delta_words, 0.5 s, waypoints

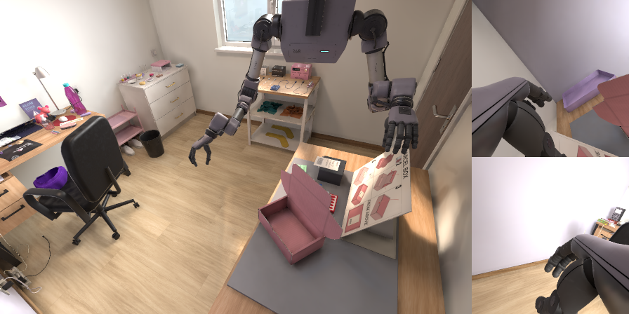R -229 706 835, -3 90 -44, -95 -16 -26, 40, tips 15 19 124, 23 74 126, 5 74 125, -13 75 122, -34 75 110. L 466 486 598, -20 88 -42, 37 47 80, 96, tips 15 12 123, 26 -105 124, 5 -106 125, -16 -106 122, -40 -102 103. Base. Camera 865, -5 63 77, 100 8 0

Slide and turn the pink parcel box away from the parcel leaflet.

R right 0 tipaway 0 open 1t500500500i500500500m500501500r500500500l500500500 L right 0 tipaway 0 B501404632
